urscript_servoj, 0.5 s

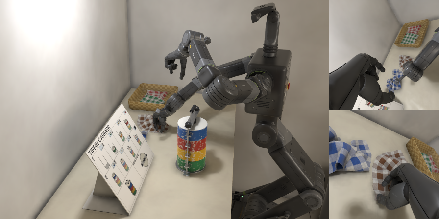R joints 72 -13 -93 60 35 -89 103, 515 122 15, 1 0 -100, 91 -42 1, 10, tips 15 30 124, 15 67 126, 6 43 74, -10 40 66, -22 39 60. L joints 140 71 -100 122 105 -73 24, 379 238 394, 7 -4 -100, -86 50 -9, 36, tips 15 -12 125, 15 -82 126, 6 -44 74, -10 -40 66, -21 -39 60. Torso joints 294. Base. Camera -140 1652 954, 34 -83 -44, -93 -38 0
servoj([1.2529, -0.2201, -1.6297, 1.0537, 0.6151, -1.5523, 1.8050]) # right
rq_move(228) # right
set_thumb([0.015, 0.030, 0.124]) # right
set_index([0.015, 0.067, 0.126]) # right
set_middle([0.006, 0.043, 0.074]) # right
set_ring([-0.010, 0.040, 0.066]) # right
set_little([-0.022, 0.039, 0.060]) # right
servoj([2.4376, 1.2434, -1.7516, 2.1227, 1.8305, -1.2667, 0.4264]) # left
rq_move(159) # left
set_thumb([0.015, -0.012, 0.125]) # left
set_index([0.015, -0.082, 0.126]) # left
set_middle([0.006, -0.044, 0.074]) # left
set_ring([-0.010, -0.040, 0.066]) # left
set_little([-0.021, -0.039, 0.060]) # left
set_torso([0.294])
set_base([0.000, 0.000, 0.0000])

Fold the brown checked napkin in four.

servoj([1.2484, -0.2184, -1.6306, 1.0534, 0.6185, -1.5494, 1.8038]) # right
rq_move(254) # right
set_thumb([0.016, 0.041, 0.121]) # right
set_index([0.017, 0.054, 0.123]) # right
set_middle([0.007, 0.043, 0.069]) # right
set_ring([-0.010, 0.040, 0.061]) # right
set_little([-0.020, 0.039, 0.056]) # right
servoj([2.4380, 1.2425, -1.7514, 2.1222, 1.8307, -1.2670, 0.4267]) # left
set_index([0.016, -0.082, 0.126]) # left
set_little([-0.021, -0.039, 0.059]) # left
